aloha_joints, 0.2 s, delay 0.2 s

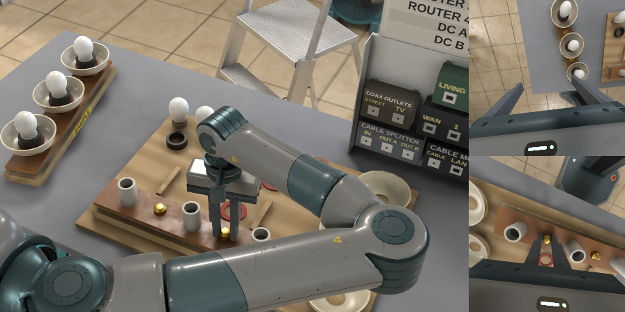R joints 93 58 -91 132 -88 90 63, 453 -269 934, 0 0 -100, -19 98 0, 24. L joints -28 135 36 90 129 -89 25, 564 410 1205, 0 0 -100, 0 -100 0, 128. Torso joints 666. Base. Camera -264 -633 1917, 65 31 -70, 43 -90 -1
[-0.490, 2.360, 0.633, 1.570, 2.247, -1.558, 0.433, 1.00, 1.624, 1.007, -1.594, 2.302, -1.537, 1.568, 1.108, 0.19, 0.666, 0.000, 0.000, 0.000]

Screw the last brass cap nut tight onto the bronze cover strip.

[-0.491, 2.358, 0.632, 1.573, 2.245, -1.554, 0.434, 1.00, 1.629, 1.006, -1.605, 2.304, -1.539, 1.560, 2.186, 0.08, 0.668, 0.000, 0.000, 0.000]
